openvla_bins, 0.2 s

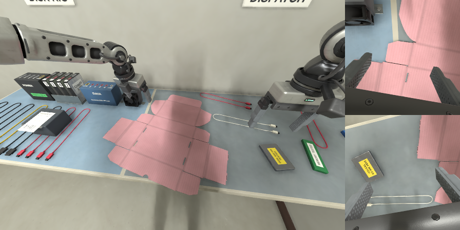R 284 28 345, -1 71 71, -99 -8 7, 105. L -153 -81 561, 14 53 83, 92 23 -31, 98. Base. Head 0 45. Camera 483, 0 -71 -71

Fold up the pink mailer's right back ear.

105 127 153 129 135 136 232 128 136 136 129 128 128 218 128 128 128 128 128
